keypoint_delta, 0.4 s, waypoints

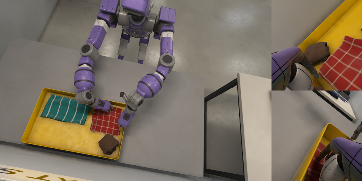R -81 1062 282, -1 100 0, 99 1 -15, 58, tips 14 -3 124, 15 96 126, 6 44 73, -10 41 65. L 38 991 180, 2 100 3, 44 -4 90, 12, tips 15 -28 125, 15 -66 125, 7 -43 74, -10 -41 66. Base. Camera 1882, 11 93 36, 99 -12 0

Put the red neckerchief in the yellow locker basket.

R495460497497500509502500492t501497500i501503499m500500501r500499501 L502492500510500518491501481t500516500i500484500m500500499r500500500 B500500500
